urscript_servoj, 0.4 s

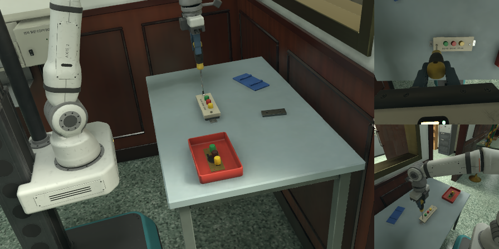R joints -15 12 97 0 71 -164, 526 124 967, 1 0 -100, -1 -100 0, 31. Torso joints 320. Base. Camera 240 -1089 1414, 15 84 -51, 96 -24 -12
servoj([-0.2607, 0.2044, 1.6968, -0.0020, 1.2327, -2.8687])
rq_move(183)
set_torso([0.320])
set_base([0.000, 0.000, 0.0000])

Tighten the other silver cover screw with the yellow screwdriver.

servoj([-0.2657, 0.2136, 1.6895, -0.0043, 1.2329, -2.1098])
rq_move(205)
